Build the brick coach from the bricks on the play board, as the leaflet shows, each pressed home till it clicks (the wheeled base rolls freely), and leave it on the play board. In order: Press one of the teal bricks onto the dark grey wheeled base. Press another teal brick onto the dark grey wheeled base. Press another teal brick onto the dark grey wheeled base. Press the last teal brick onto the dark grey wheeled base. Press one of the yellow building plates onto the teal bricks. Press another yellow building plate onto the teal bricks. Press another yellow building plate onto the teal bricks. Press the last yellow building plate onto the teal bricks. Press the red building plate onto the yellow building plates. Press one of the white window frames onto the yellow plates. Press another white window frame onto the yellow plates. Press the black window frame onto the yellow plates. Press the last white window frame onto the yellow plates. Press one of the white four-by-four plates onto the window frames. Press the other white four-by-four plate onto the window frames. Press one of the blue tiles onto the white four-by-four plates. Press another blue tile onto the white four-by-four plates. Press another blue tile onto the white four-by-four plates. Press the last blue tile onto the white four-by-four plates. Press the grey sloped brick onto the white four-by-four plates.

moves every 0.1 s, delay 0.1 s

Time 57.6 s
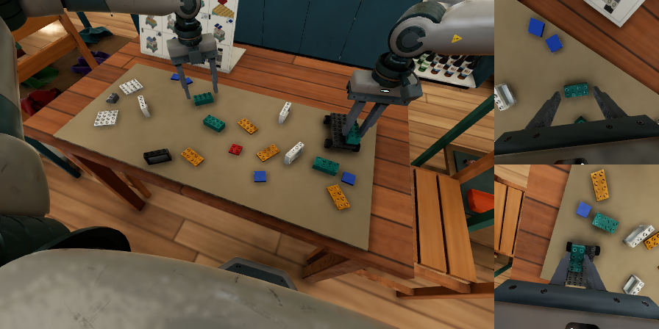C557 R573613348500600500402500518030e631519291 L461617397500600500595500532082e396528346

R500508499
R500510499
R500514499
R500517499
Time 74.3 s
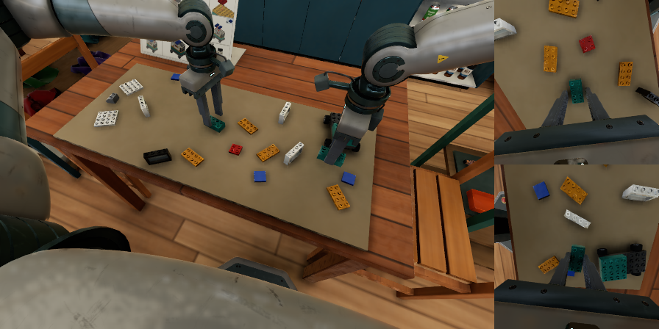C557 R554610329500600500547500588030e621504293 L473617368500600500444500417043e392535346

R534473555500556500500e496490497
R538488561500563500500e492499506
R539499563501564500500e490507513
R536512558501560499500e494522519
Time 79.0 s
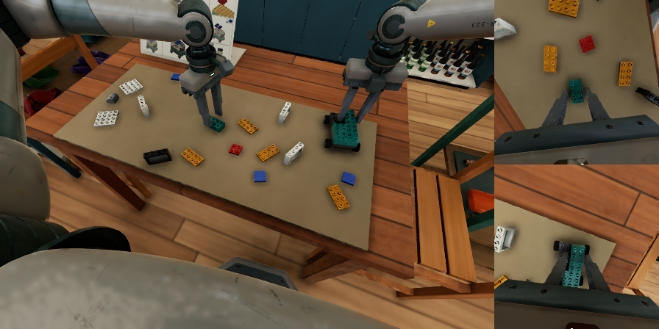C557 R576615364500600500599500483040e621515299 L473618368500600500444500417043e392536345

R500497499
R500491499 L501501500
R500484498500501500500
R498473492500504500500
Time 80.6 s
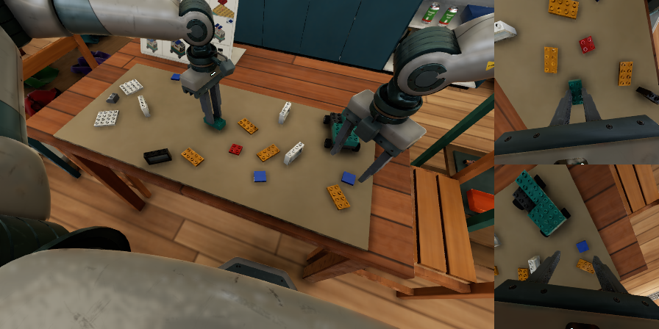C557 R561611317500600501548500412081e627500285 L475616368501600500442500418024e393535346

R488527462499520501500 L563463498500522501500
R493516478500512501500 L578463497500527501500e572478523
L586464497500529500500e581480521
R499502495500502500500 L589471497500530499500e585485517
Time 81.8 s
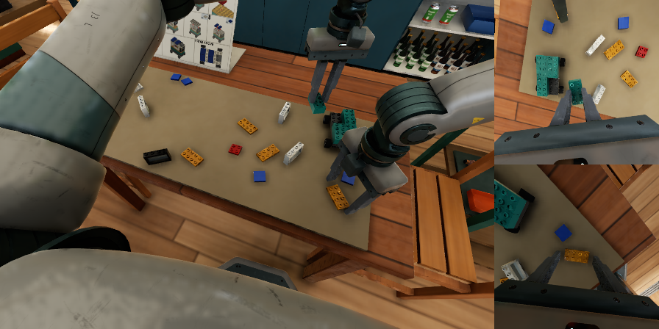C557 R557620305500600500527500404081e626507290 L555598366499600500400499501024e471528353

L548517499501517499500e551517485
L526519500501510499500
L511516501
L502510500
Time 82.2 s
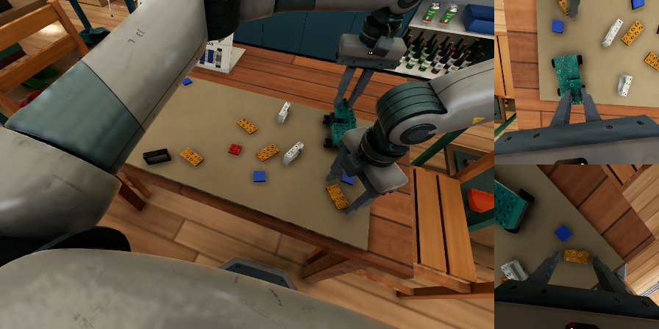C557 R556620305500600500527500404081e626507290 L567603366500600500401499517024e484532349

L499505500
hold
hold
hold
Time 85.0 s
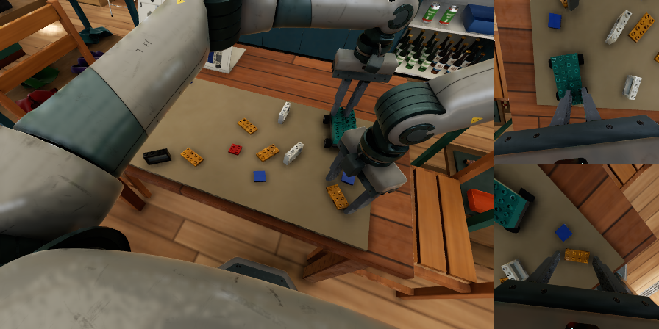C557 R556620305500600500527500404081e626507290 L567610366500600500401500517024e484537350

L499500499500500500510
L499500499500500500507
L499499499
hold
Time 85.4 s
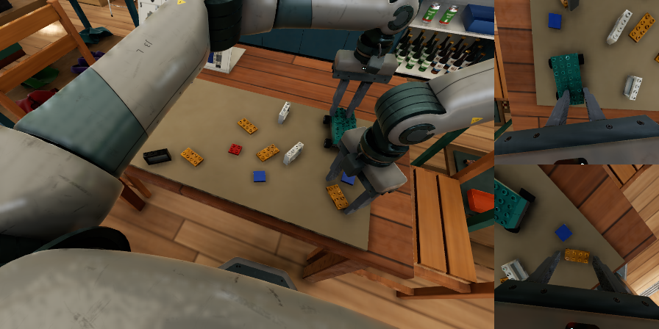C557 R556620305500600500527500404081e626507290 L567611365500600500401500517031e484537350

hold
hold
L499497500
L499493500
L499490499
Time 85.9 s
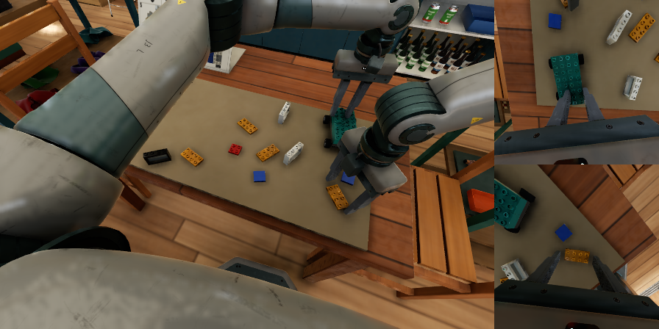C557 R556620305500600500527500404081e626507290 L567610366500600500401500517031e484537350

L499490499
hold
hold
hold
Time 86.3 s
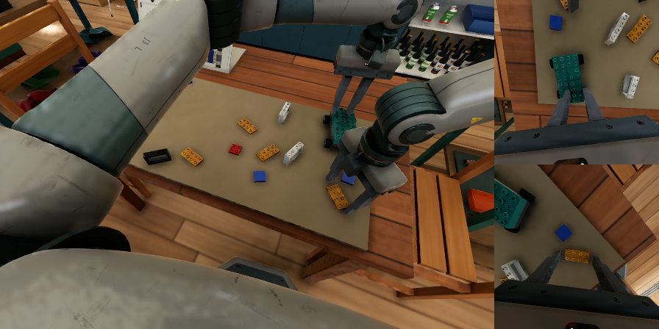C557 R556620305500600500527500404081e626507290 L567608366500600500401500517031e484536350

L499499499500500499481
L499500499
hold
L498500499500500500500
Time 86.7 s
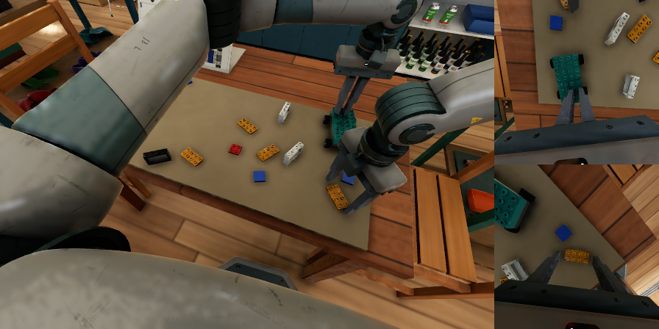C557 R556620305500600500527500404081e626507290 L567608365500600500401500517012e483536350

hold
L498502499
L499505499
L499511500e503507500
L499515500e503509500
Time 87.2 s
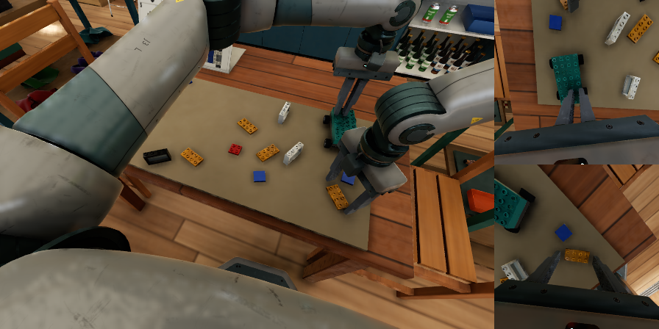C557 R556620305500600500527500404081e626507290 L567609365500600500401500517012e483536350

L499517500e503510500
L499521499e503513500
L499521499
L499517499
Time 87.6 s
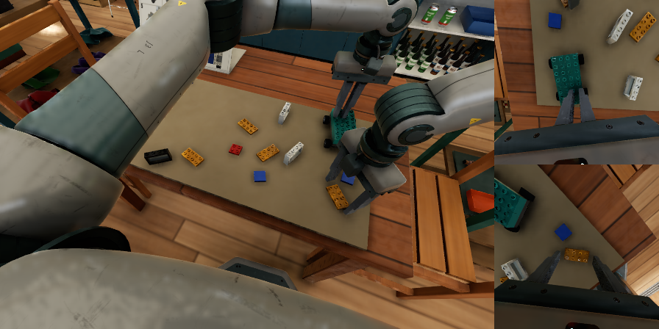C556 R557621306500600500527500404081e626507291 L568611366500600501401500517013e484538351

L499507499
L499496499
L499493499
hold
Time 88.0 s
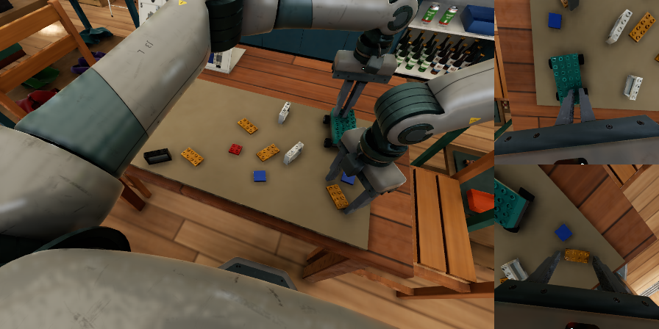C557 R556621305500600500527500404081e626507290 L567610366500600500401500517012e484537350

L498493498
hold
hold
hold
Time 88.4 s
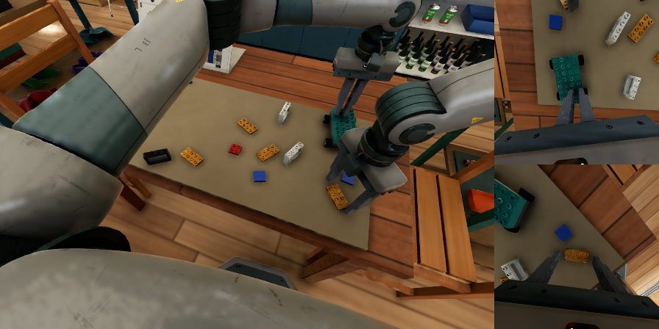C557 R556620305500600500527500404081e626507290 L567609365500600500401500517012e484536350

R499506498e505514503 L491493500500502500535
R499511497e508525505 L481486500500505500540
R498512497e507526506 L462477500500510500540
R498508499 L446474500500515500529
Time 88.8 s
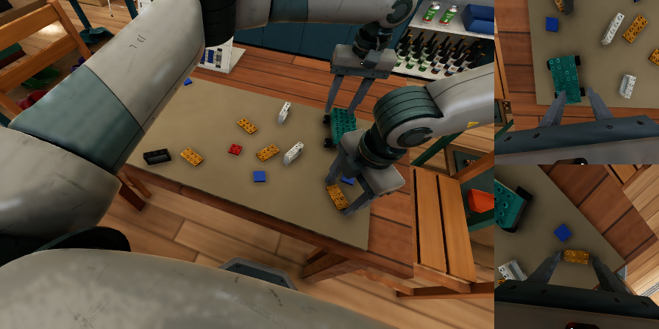C557 R556623305500600500527500404081e627512291 L562606366500600500402500521073e478534351

L432478500500519500500e433485516
R499500500500500500460 L425486500500521500500e426490514
R499500499500500500460 L422496499499522500500e424496511
R500500499500500500460 L422505500499522501500
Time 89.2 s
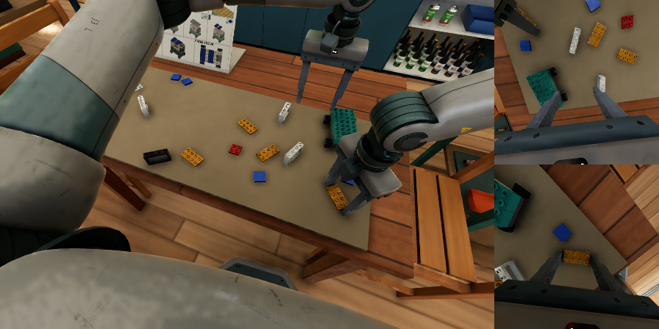C557 R556624305500600500527500404063e628514292 L541601366501600501409500542081e456530356

R499500499500500500490 L422518500499522501500
R499500499500500500490 L422532500499522501500
R499500499500500500490 L423543500499521501500e427527498
R499499500 L427547500499520501500
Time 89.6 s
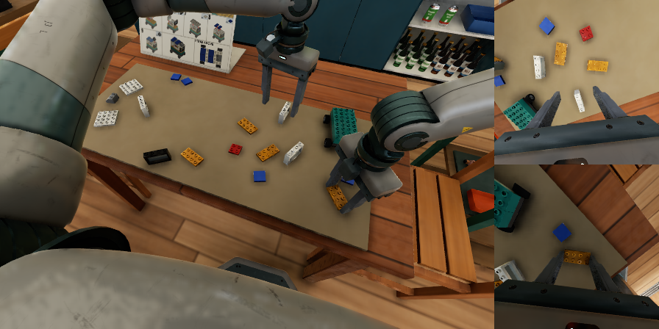C557 R556624305500600500527500404063e628513291 L516609367500600500422500563081e431535358

R500493501500499500500 L441539500500516500500
R501485505500496500500 L457529499500512500500
R505471518500487500500 L476515499500507500500
R509459533500477500500
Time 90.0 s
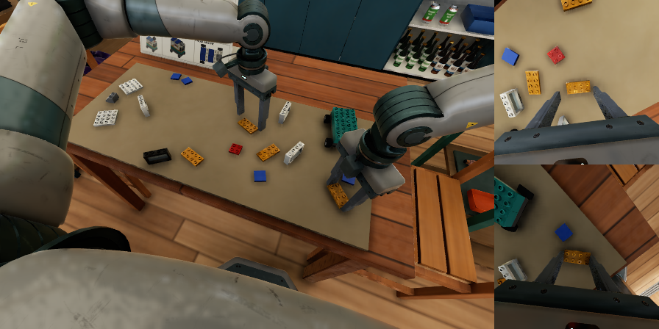C557 R557620306500600500531500405063e629511290 L500619367501600500433500574081e416541355

R514454551500467500500e512501488
R517456562500459500500e514518495
R519468568500454500500e510527504
R520480572501451500500e500524512 L500500499
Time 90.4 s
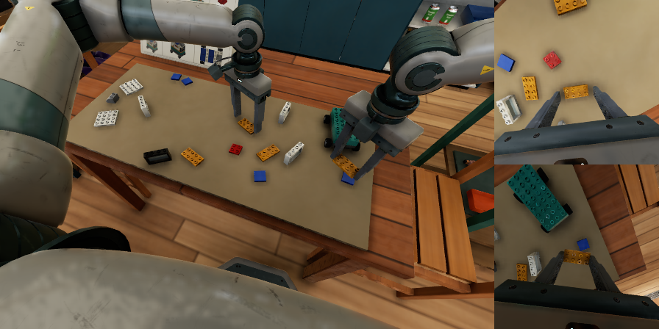C557 R561607325500600499566500425063e633513287 L499620367500600500434500575081e415542355

R520490572501451500500
R518496569501453500500
R515503557501461499500
R512510543502471499500
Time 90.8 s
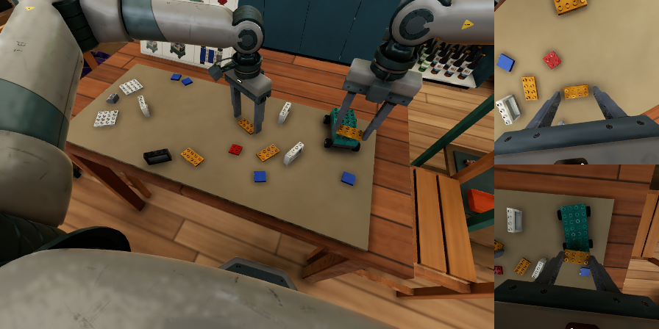C557 R568604347499600499595500467063e630519292 L499621367500600500434500575081e415542355

R507513525502482499500
R504512512
R501508504
hold
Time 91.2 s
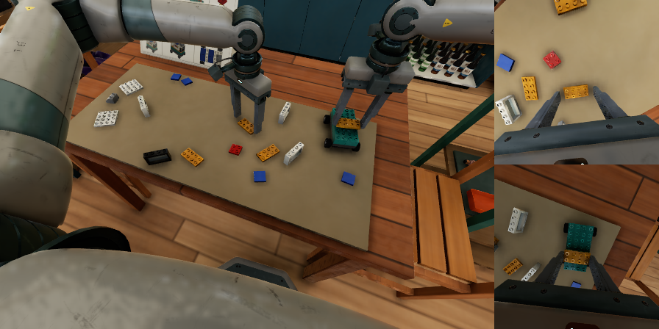C557 R569608353500600500598500483063e629523295 L499620366500600500434500575081e415542355

R500501500500500500500
hold
hold
hold
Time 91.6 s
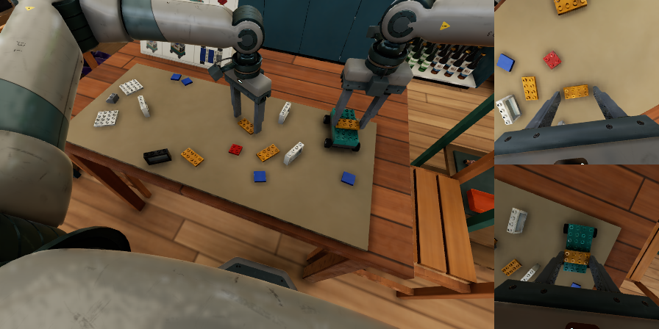C557 R569609353500600500598500483063e629523295 L499620367500600500433500575081e415542355

hold
R500499498 L501499499
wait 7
R500501498
R500503498
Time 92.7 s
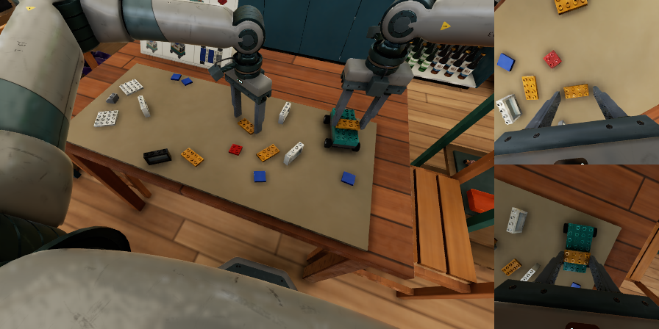C557 R570609353500600500598500483063e629523295 L499620367500600500433500575081e416542355

R500504498
R500505498
R500508499
R500511499 L500499499
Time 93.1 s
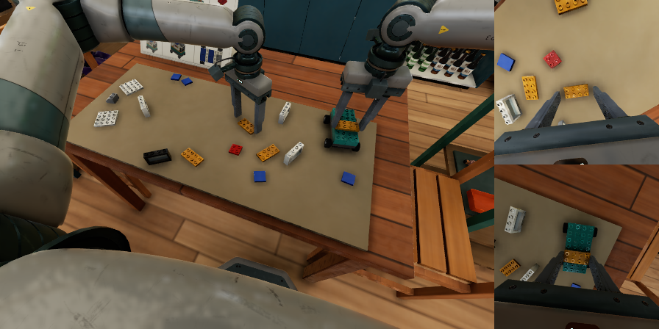C557 R570610353500600500598500483063e629524295 L499620367500600500434500575081e416542355

R500513499
R500516498
R500516498
R500512499
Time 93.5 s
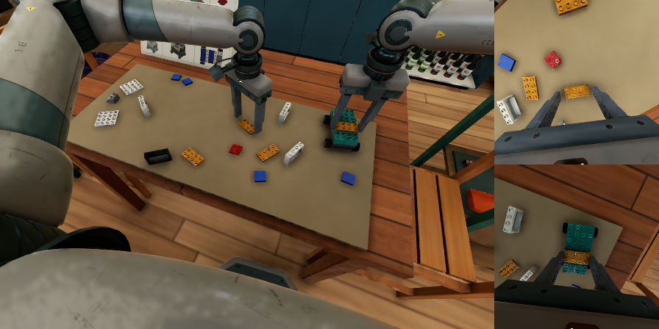C557 R570612354500600501598500483063e629525296 L500621367500600500433500575081e416542356

R500507498
R500501498
R500499498
hold
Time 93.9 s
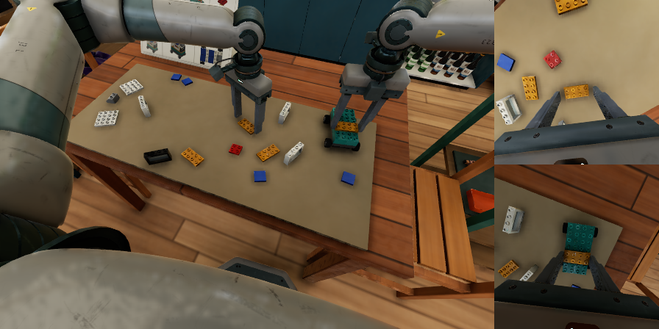C557 R570611353500600501598500483063e629525295 L500621367500600500433500575081e416542355

hold
hold
hold
hold
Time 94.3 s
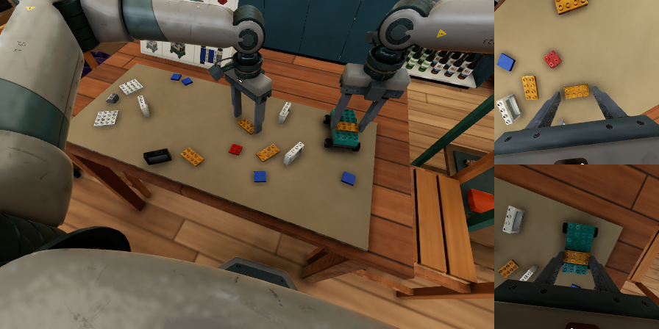C557 R570611353500600500598500483063e629525295 L500620367500600500434500575081e416542355

hold
R500499499500500500510 L500506499
R500499499500500500509 L500512499
L500513499
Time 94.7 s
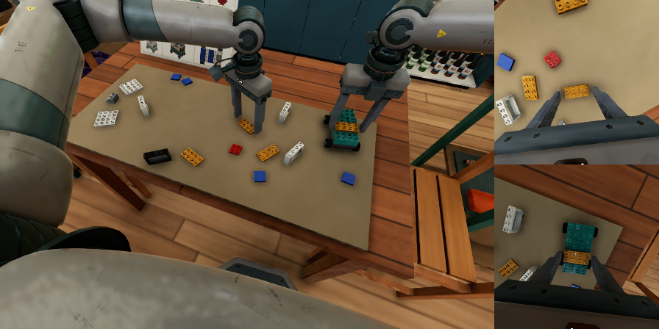C557 R570611353500600500599500483072e629525295 L500622366500600500433500575081e416542355

R500497499 L500509499
R499492499e498495500 L500504499
R500485498500499500500e499491498 L500501499500500500460
R502477490500496500500 L500499499500500500460
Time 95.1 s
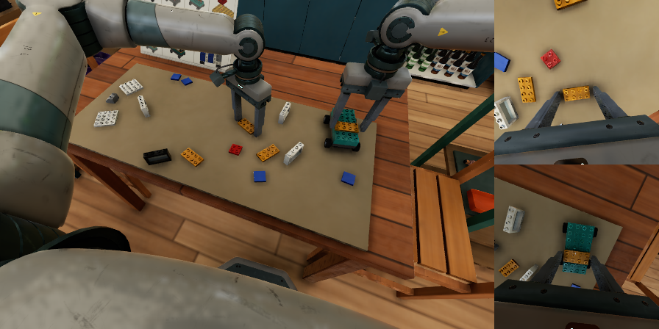C557 R570609353500600500599500483072e629523294 L500624366500600500433500575067e416544355

R505473479500491500505 L500499499500500500460
R510477459500481500500 L500499499500500500490
R515486441500473500505 L500499499500500500490
R519494426500466500500 L500499499500500500490
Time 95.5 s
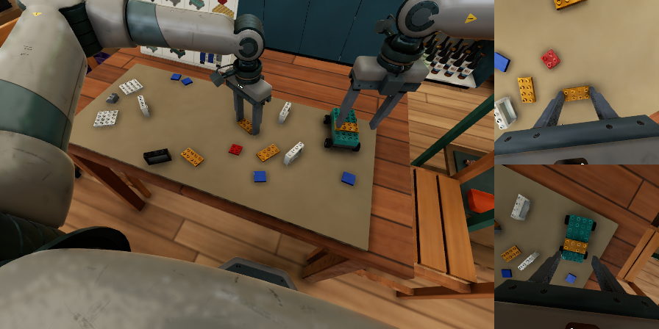C557 R572603345500600500600500495082e632520290 L500624366500600500434500575063e416544355

R521498419499462500500e541504448 L500498499
R522499418499461500500e538506446 L500495499
R520499421499463500500e534506446 L501489499
R516499435499470500500 L509480499501498500500
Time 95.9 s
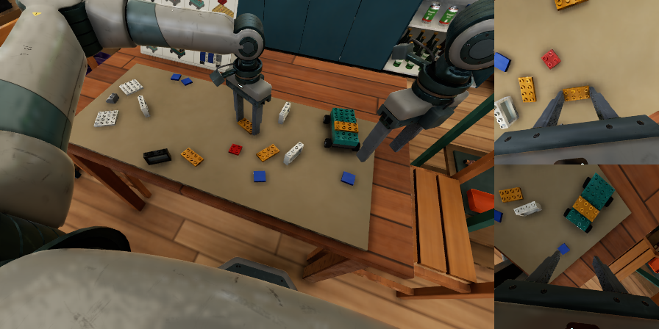C557 R579602317500600501592500540082e648521269 L500623367500600500433500575063e416543356

R511500452499478500500 L520471498501495500500
R506500472499487500500 L541465497500489500500e542480507
R503500487 L561461496500484500500e561477508
L577459494500479500500e577475506
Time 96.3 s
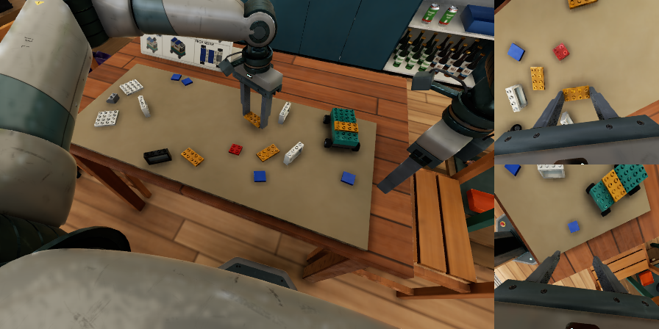C557 R582602306500600501582500557082e653523261 L510614366500600500427500568063e426538357

L584459493500477500500e585477502
L587460492501476500500e587478496
L588462492501476500500e588480490
L588475492501476499500e589487485
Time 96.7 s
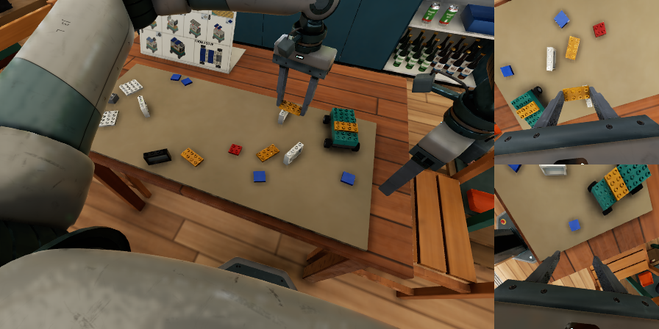C557 R582602305500600500582500557082e653523260 L538601364499600500412499547063e453530357

R499499499 L586490492501477499500e588498481
L579512493501479499500e581510479
L567527494501482499500e570522480
L546531497501487499500e549523485
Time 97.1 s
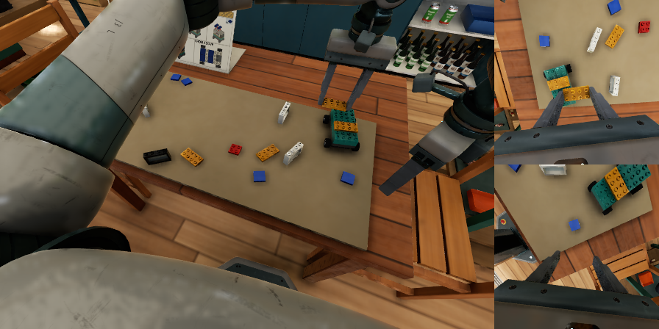C557 R582602305500600500582500557082e652523261 L564601362499600500403499524063e480531350

L526525498e528519491
L510516500501496499500e512512496
L503507500e505506498
L500502500500499499500
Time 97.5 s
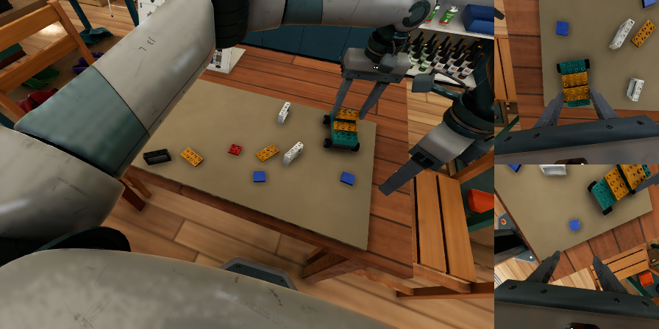C557 R582602305500600500582500557082e652523261 L571608362500600500401500517063e487535348

hold
hold
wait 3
R498499500 L497499499
hold
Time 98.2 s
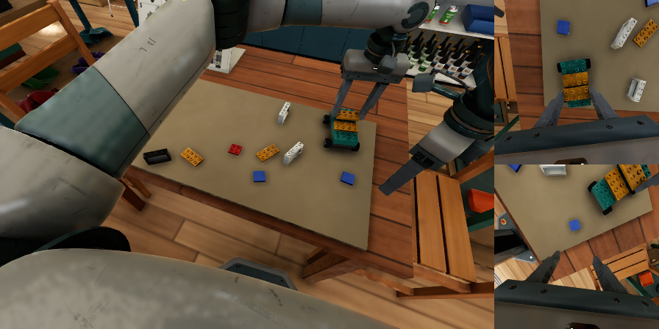C557 R582602305500600500582500557082e652523261 L571608362500600500401500517063e486535348

hold
hold
L499499500
hold
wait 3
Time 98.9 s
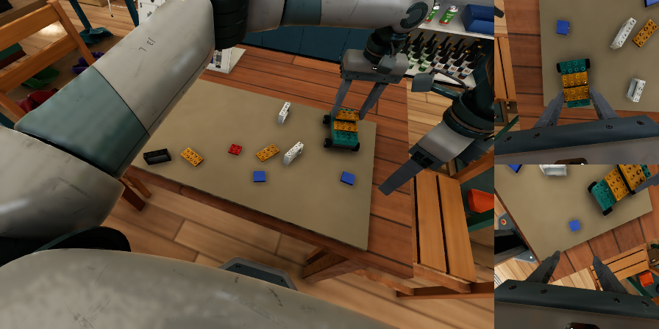C557 R581602305500600500582500557082e652523261 L571608362500600500401500517063e486535348

hold
L499503499
L499506499
L499507500
hold
L498502499
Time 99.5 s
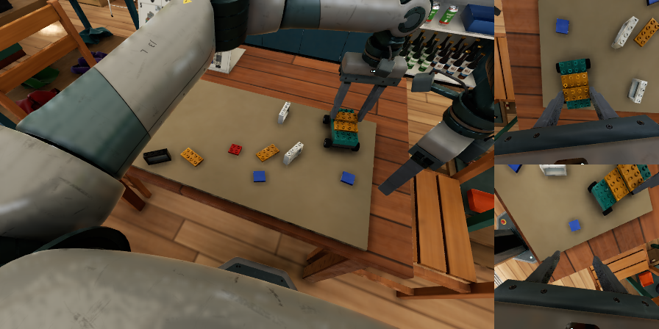C557 R581602305500600500582500557082e652523261 L571610362500600500401500517063e486536349

L498500498
L498501498
L499502498
L499506499
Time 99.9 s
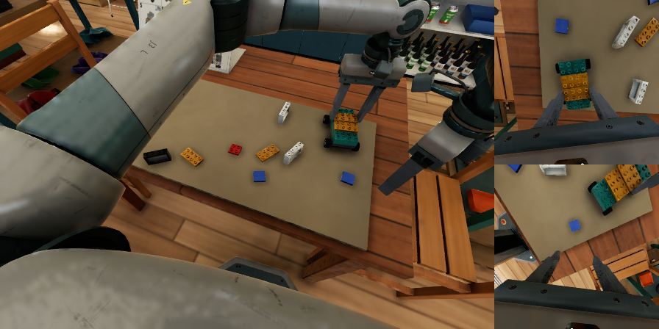C557 R581602305500600500582500557082e652523261 L570611361500600500401500517063e486537349

L499509499
L499513499
L499516500
L499516500
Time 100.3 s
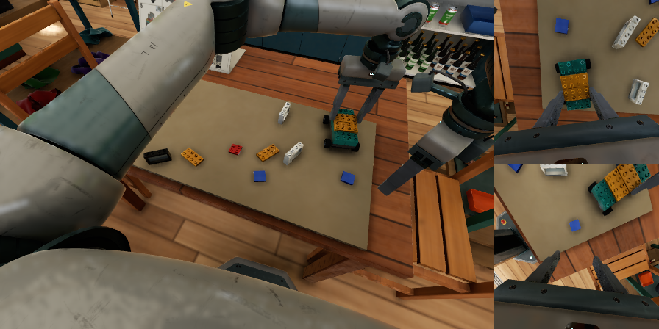C557 R582602306500600500582500557082e653523261 L571612362500600500401500517063e487538349

hold
L499507499
L499501499
L499500499
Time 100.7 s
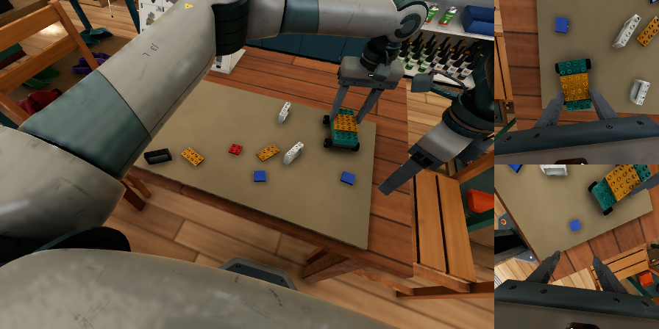C557 R582602306500600500582500557082e653523261 L571612362500600501401500517063e487538349

hold
hold
L499499498
hold
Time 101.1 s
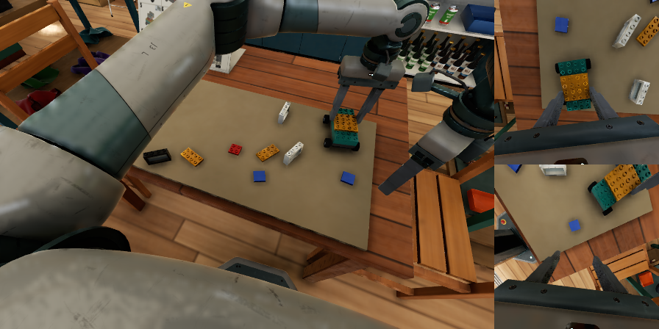C557 R581602306500600500582500557082e652523261 L570612362500600500401500517063e486538349

hold
hold
hold
L499500499500501500510
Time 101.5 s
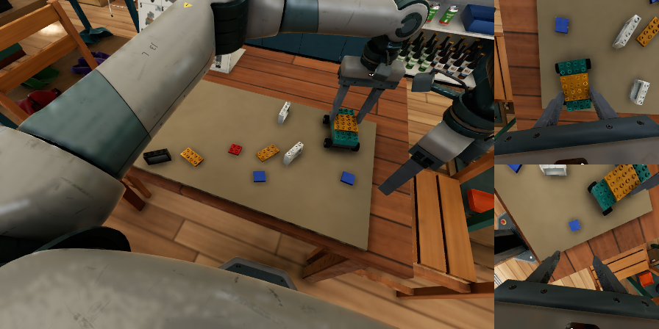C557 R581602305500600500582500557082e652523261 L570612361500600500401500517063e486538349

L499500499500501500509
hold
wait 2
L498498499
L499497500
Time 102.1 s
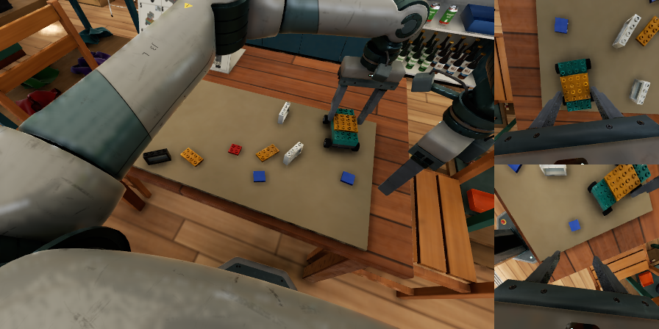C557 R581602305500600500582500557082e652523261 L570612361500600500402500518072e486538349

L499491500
L498484499500499500500e501490498
L490475497500494500500e492483501
L478469495500486500500e481477505
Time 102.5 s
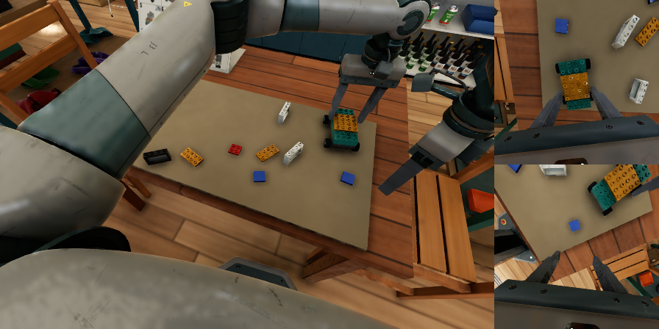C557 R581602305500600500582500557082e652522261 L570610361500600500402500517072e486537349

L458474490500473500500
R497498500 L439483486500460500505
R491496503 L424492482499450500500e426483518
R482493508 L416496481499445500509e419484515
